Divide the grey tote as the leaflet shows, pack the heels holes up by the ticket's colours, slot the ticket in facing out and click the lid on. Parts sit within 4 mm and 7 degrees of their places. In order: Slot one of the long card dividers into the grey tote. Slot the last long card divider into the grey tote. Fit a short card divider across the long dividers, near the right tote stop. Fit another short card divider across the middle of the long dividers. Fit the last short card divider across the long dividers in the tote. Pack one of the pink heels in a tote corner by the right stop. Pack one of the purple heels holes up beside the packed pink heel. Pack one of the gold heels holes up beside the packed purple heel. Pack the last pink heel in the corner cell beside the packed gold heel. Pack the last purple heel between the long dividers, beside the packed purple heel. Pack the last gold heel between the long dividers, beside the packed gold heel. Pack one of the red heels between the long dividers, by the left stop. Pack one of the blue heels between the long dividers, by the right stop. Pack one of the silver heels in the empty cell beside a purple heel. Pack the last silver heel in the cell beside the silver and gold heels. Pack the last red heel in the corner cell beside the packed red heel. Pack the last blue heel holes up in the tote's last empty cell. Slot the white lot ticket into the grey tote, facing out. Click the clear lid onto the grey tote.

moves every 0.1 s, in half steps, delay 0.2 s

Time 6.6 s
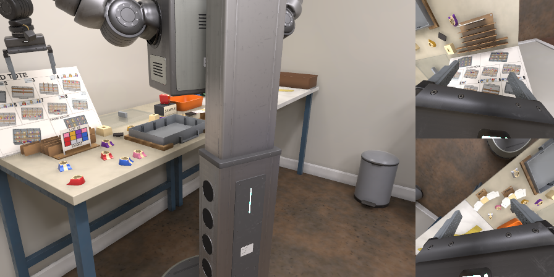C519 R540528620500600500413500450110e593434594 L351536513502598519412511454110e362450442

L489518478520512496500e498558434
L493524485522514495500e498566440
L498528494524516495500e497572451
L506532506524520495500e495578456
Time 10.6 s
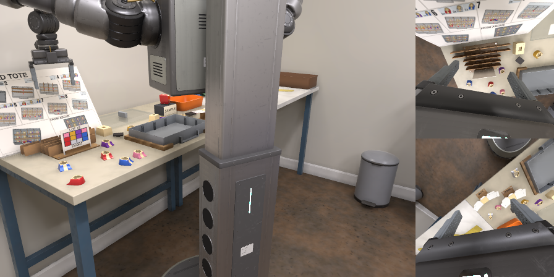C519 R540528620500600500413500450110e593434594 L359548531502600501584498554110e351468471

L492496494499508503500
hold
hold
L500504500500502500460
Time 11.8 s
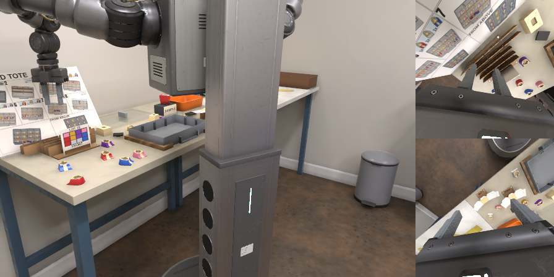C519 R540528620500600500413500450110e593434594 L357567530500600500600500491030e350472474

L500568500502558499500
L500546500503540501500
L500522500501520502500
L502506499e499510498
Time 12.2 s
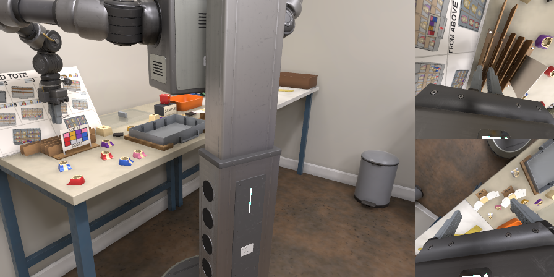C519 R540528620500600500414500450110e593434594 L357584530500600500583500445013e349484478

hold
hold
hold
hold
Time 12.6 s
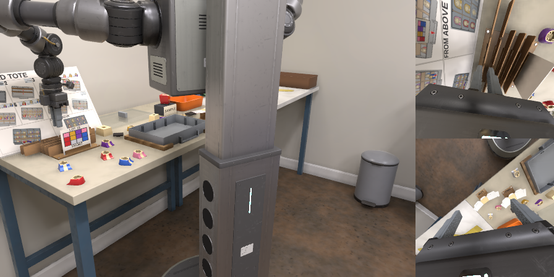C519 R540528620500600500413500450110e593434594 L357585530500600500582500442013e349486478

L497514499
L497530499500502500500
L497546497e500534506
L497552497e496542501
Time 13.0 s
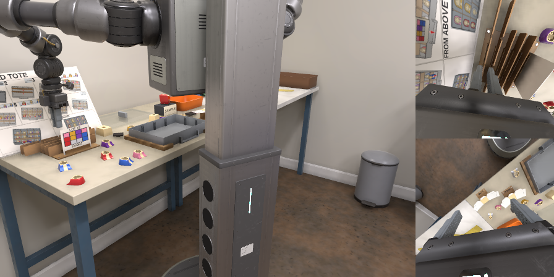C519 R540528620500600500413500450110e593434594 L357587530500600500582500442013e349486478

L499546498e497540503
L500532500e503522501
L500520500
hold
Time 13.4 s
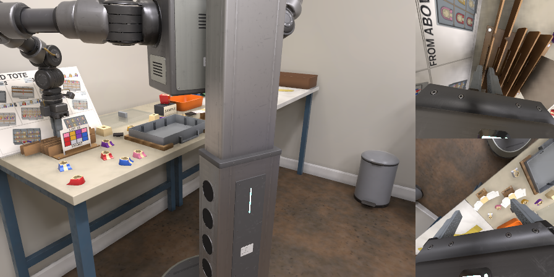C519 R540528620500600500414500450110e593434594 L356597529500600500581500442013e349494479

hold
hold
L500498500500500500487
hold
hold
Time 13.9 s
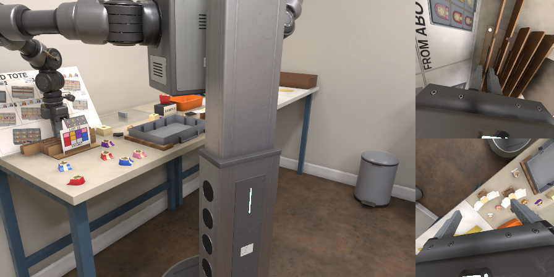C519 R540528620500600500413500450110e593434594 L356597529500600500581500442013e349495479

L502500499
L500496500
L500478500
L500456500
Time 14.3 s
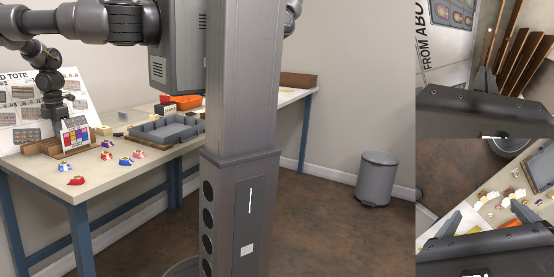C519 R540528620500600500413500450110e593434594 L356597529500600500581500442002e349495479

L503432501
L512422505
L536424516
L563438527
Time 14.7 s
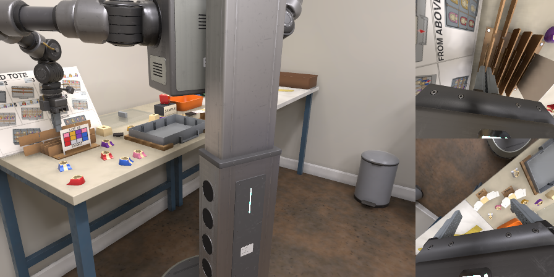C519 R540528620500600500413500450110e593434594 L357588530500600500581501442002e348491477

L582452535e509468550
L592460540e513468563
L599466543499500498500e519474574
L603468543e525464580
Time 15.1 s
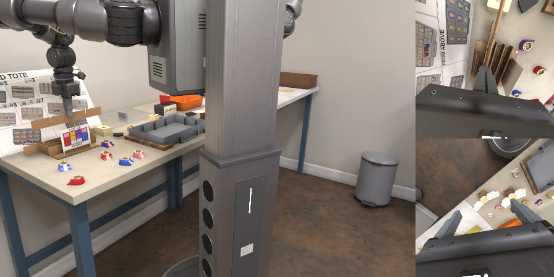C519 R540528620500600500413500450110e593434594 L372575536499600500581501442002e350482485

L605470543e537454591
L606470545e544456595
L609470546
L609470546
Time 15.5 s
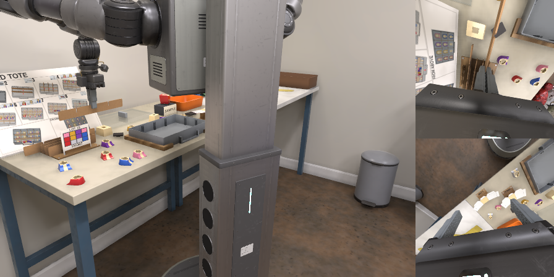C519 R540528620500600500413500450110e593434594 L390569543500600500581500442002e355477498

L610470545
L609470546
L609470546
L609472546e579472580
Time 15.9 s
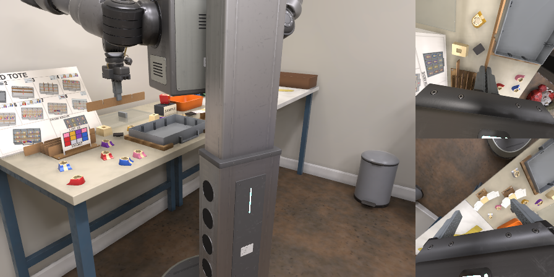C519 R540528620500600500413500450110e593434594 L413563552500600500581500442002e366471517

L609474546
L609476546
L603484543
L594492540
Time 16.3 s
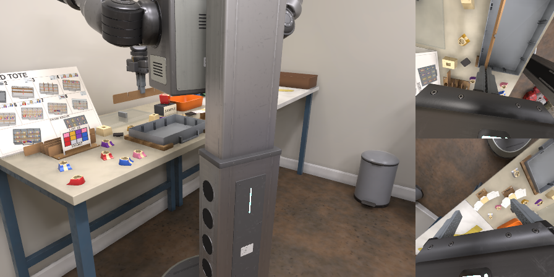C519 R540528620500600500413500450110e593434594 L437557562500600500581500442002e387465537

L568506529
L541518517
L514516506
L503508501
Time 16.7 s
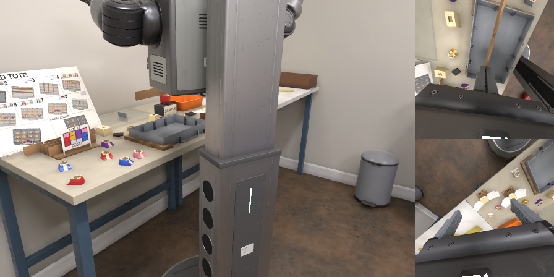C519 R540528620500600500413500450110e593434594 L452557568500600500581500442002e399465545

hold
hold
hold
L500520500
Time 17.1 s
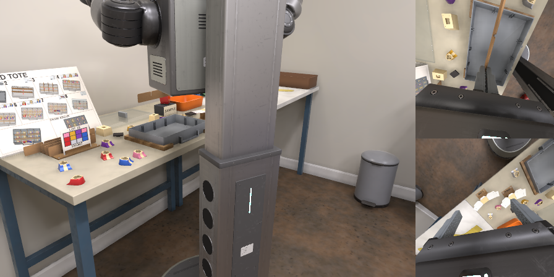C519 R540528620500600500414500450110e593434594 L453559569500600500581500442002e401467546

L500546500
L500582500e503558518
L500602500e508572520
L500610500
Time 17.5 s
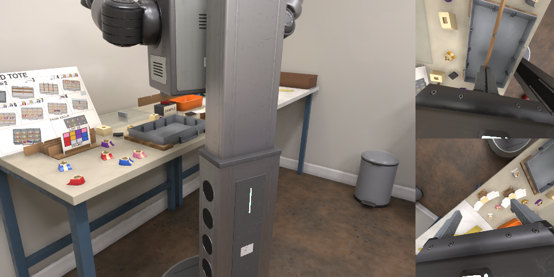C519 R540528620500600500413500450110e593434594 L453567569500600500581500442002e401473548

L500604500
L500590500
L500580500
L500562500
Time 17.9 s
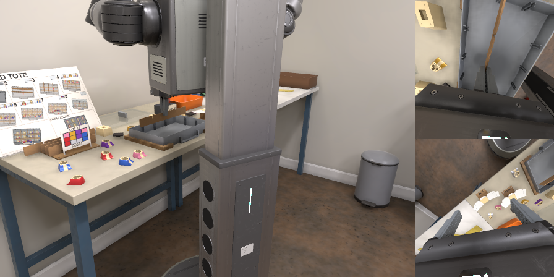C519 R540528620500600500413500450110e593434594 L453588569500600499581500442002e403489551

L499546498
L500526500
hold
hold
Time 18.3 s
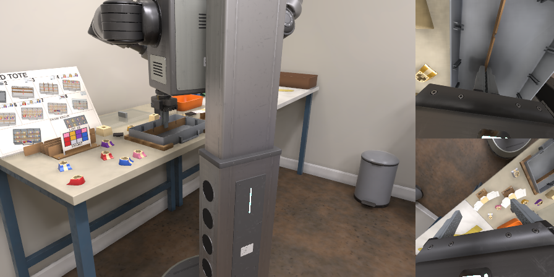C519 R540528620500600500413500450110e593434594 L453598569500600500581500442002e404496552

hold
L500500500500500500500
hold
hold
hold
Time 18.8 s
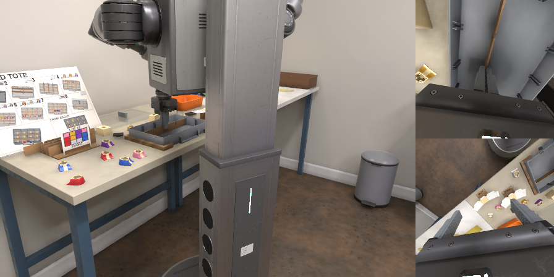C519 R540528620500600500414500450110e593434594 L453598569500600500581500442002e404497552

L500500500500500500511
hold
L500502500
hold
hold
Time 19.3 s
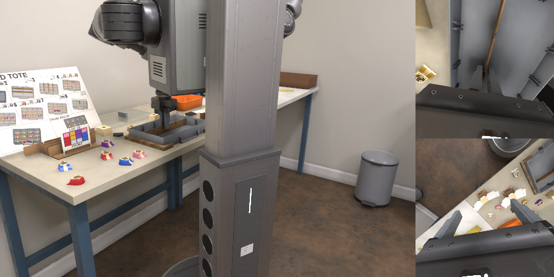C519 R540528620500600500413500450110e593434594 L453598569500600500581500442013e404497552

hold
L500498500
L500482500
L499464498
L492446496
L482436491
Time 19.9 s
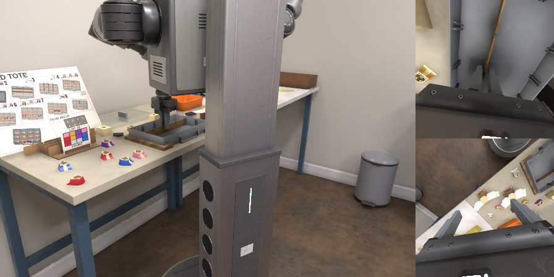C519 R540528620500600500413500450110e593434594 L453596569500600500581500442013e403495551

L459440481
L436458470
L416474459
L410484455
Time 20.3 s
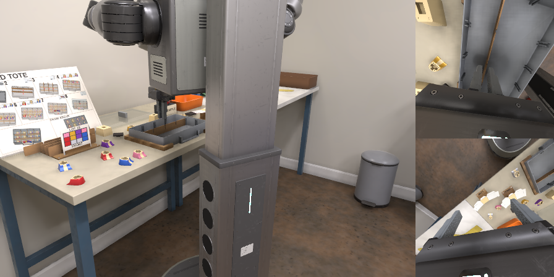C519 R540528620500600500413500450110e593434594 L447584566500600500581500442013e395486547

L404488454e414482432
L404492452e419484427
L404494452e421486420
L401496451e423492413
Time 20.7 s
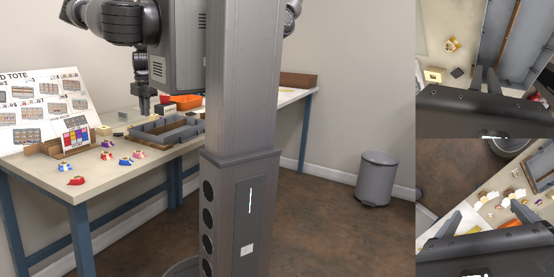C519 R540528620500600500414500450110e593434594 L429581558500600500581500442013e378482534

L399496450e427492407
L399498450e432494404
L399498452e440494401
L399496452e448494399
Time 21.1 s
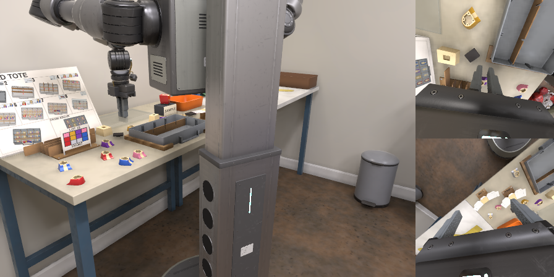C519 R540528620500600500413500450110e593434594 L409580548500600500581500442013e363481516

L401496451e456496400
L401496451500498500500e462498399
L399498452
L399504452
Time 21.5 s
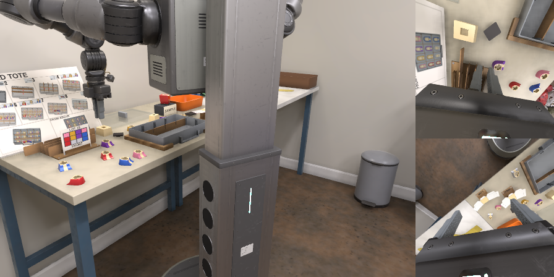C519 R540528620500600500413500450110e593434594 L388579539500600500581500442013e353480495

L407510456
L416516459
L441522470e492528454
L463524482e496528472
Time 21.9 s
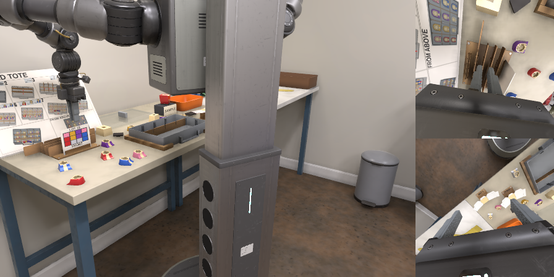C519 R540528620500600500413500450110e593434594 L371580531501600500582500442013e350482481

L483518493
hold
hold
hold
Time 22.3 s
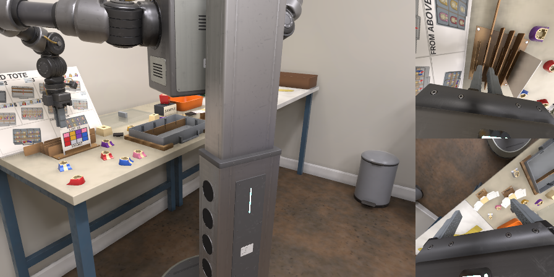C519 R540528620500600500413500450110e593435593 L362585526501600500582500442013e348486475

hold
L499514498
L499530498500502500500
L499546498
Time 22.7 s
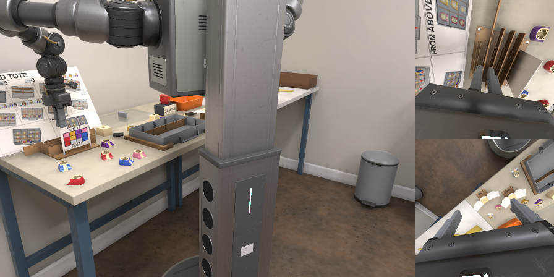C519 R540528620500600500413500450110e593435594 L362585526500600500582500442013e348486475

L499552498
L499548498
L498534501
L500518500
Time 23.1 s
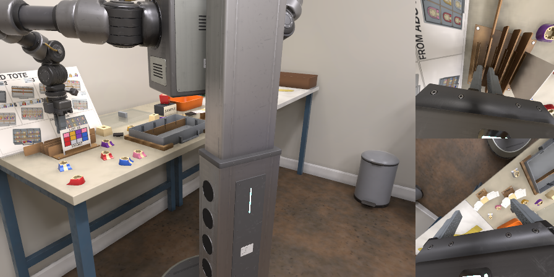C519 R540528620500600500413500450110e593435594 L362594526500600500581500442013e348492477

hold
hold
hold
hold
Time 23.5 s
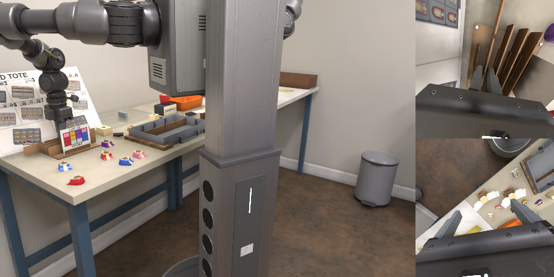C519 R540528620500600500413500450110e593435594 L362597526500600500581500442013e348494477

L500500500500500500487
hold
hold
hold
L500488500
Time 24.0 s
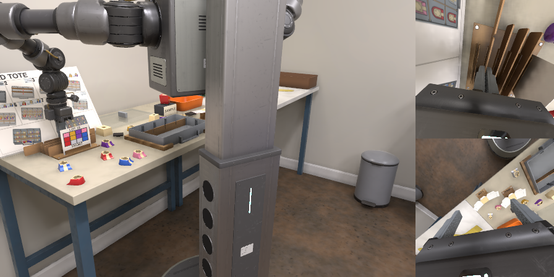C519 R540528620500600500413500450110e593435594 L362597526500600500581500442002e348494477

L500470500
L500446500
L503430501
L514428517
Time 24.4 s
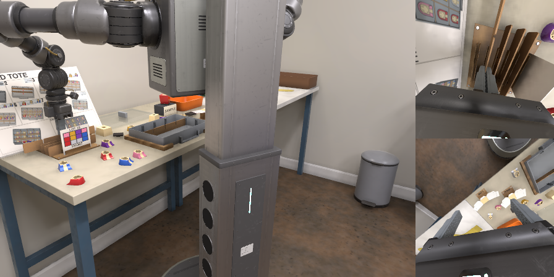C519 R540528620500600500413500450110e593435594 L361592526500600500581500442002e348491476

L533442540
L549460564
L560474578
L565486582
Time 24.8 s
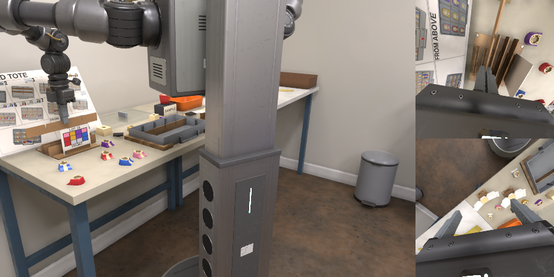C519 R540528619500600500413500450110e593435594 L367580533500600500581500442002e349485481

L568492584
L570494585
L575496586
L580498582e547494598
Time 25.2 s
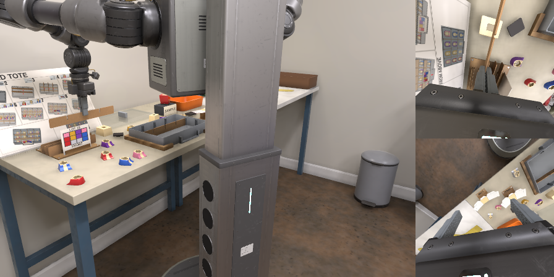C519 R540528620500600500413500450110e593435594 L381578549500600500581500442002e355483501

L586498576
L594496565
L601496550
L608498538
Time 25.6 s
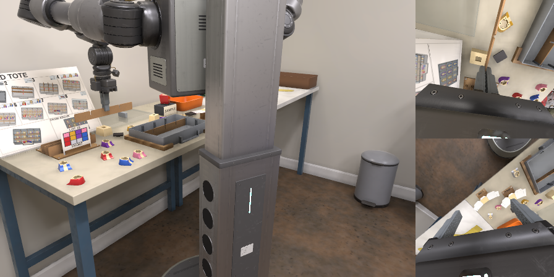C519 R540528620500600500413500450110e593435594 L396577563500600500581500442002e363483516

L610498524
L612498511e564484564
L612496497e569474560
L613496486e572480557
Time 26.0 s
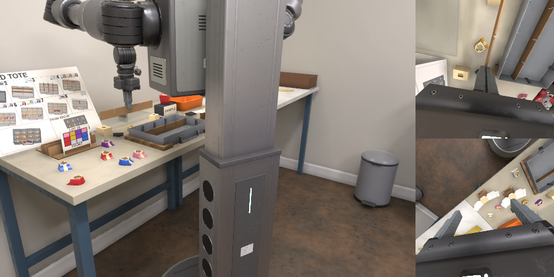C519 R540528620500600500413500450110e593435594 L420577570500600500581500442002e378483534

L614498477500500500500
L611500474
L611504472
L607508473
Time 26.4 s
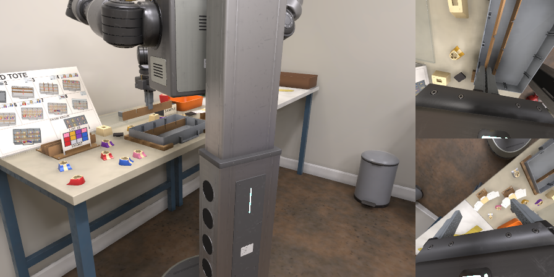C519 R540528620500600500413500450110e593435594 L443576566500600500581500442002e393481545

L601516473
L579520479
L551526488
L524522495
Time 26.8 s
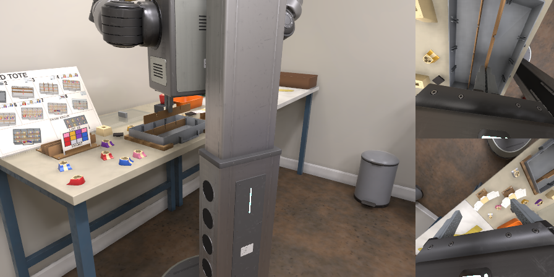C519 R540528620500600500413500450110e593435594 L461579561500600500581500442002e405483552

L506512498
hold
hold
hold
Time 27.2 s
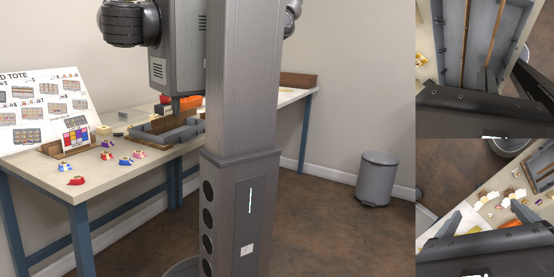C519 R540528620500600500413500450110e593435594 L466582560500600500581500442002e411487554

L499518498
L499538498
L499558498
L498564501
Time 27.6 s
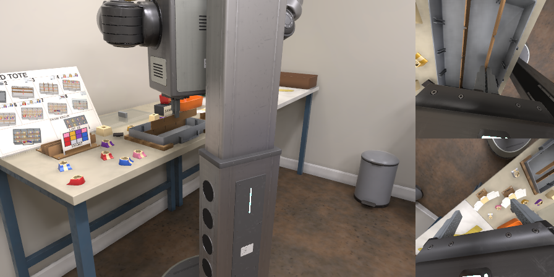C519 R540528620500600500413500450110e593435594 L466586559500600500581500442002e411490555

L500558500
L500544500
L500524500
hold
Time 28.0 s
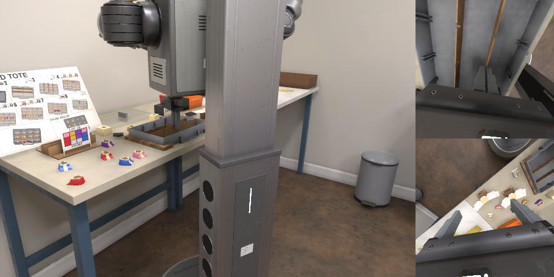C519 R540528620500600500413500450110e593435594 L466596560500600500581500442002e412498555

hold
L500500500
hold
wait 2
L500500500500500500511
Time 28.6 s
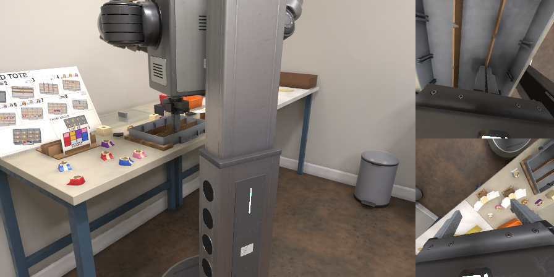C519 R540528620500600500413500450110e593435594 L466598560500600500581500442002e412500555

hold
L500502500
hold
hold
hold
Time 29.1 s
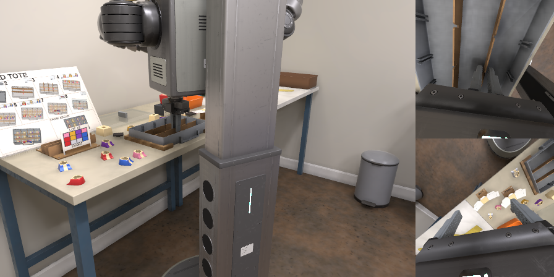C519 R540528620500600500413500450110e593435594 L466598560500600500581500442013e412500555

L499490498
L499472498
L496452499
L485436498
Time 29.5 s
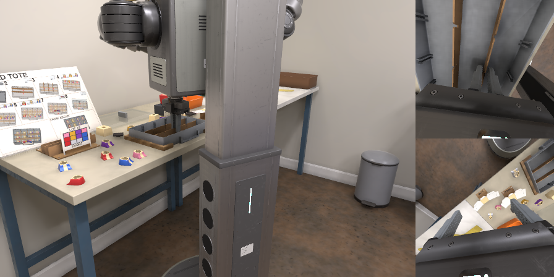C519 R540528620500600500413500450110e593435594 L466597560500600500581500442013e412499555

L465432494
L434448489
L409468484
L396482482
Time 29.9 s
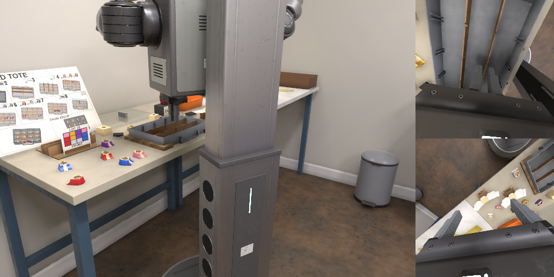C519 R540528620500600500413500450110e593435594 L461584559500600500581500442013e405489552

L392490481
L387492481e403482430
L386494477e409484424
L385494473e411486417
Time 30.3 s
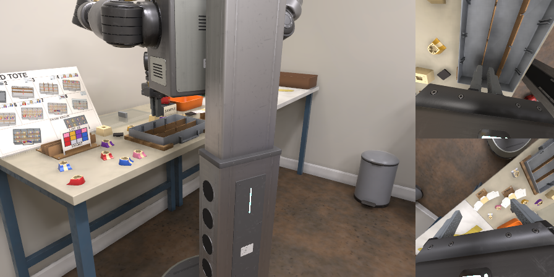C519 R540528620500600500414500450110e593435594 L443581556500600500581500442013e390486544

L387498466e413494408
L388496462e422494405
L390498457e429494401
L395494453
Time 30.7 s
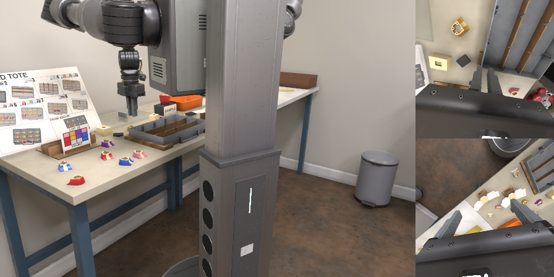C519 R540528620500600500414500450110e593435594 L420580552500600500581500442013e372483527

L397496446
L398494442
L399498439500498500500
L401500437
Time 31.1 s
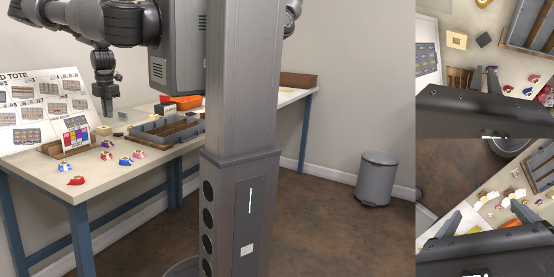C519 R540528620500600500413500450110e593435594 L396579541500600500581500442013e355483501

L403504436e475502393
L410510440
L426518452
L453526469
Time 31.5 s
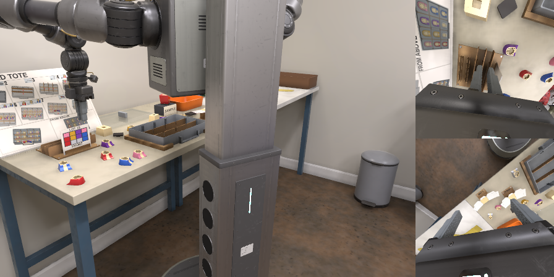C519 R540528620500600500413500450110e593435594 L376579529501600500582500442013e349484479

L476526484
L492516494
L497504499
hold
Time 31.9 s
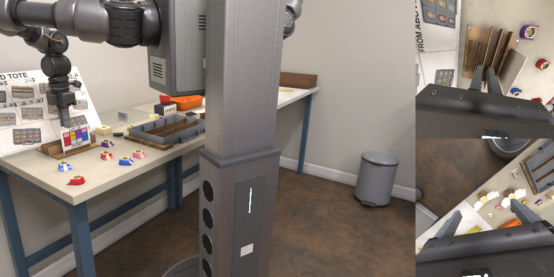C519 R540528620500600500413500450110e593435594 L367584523501600500582500442013e348487473

hold
L500514500
L498528501
L497546499
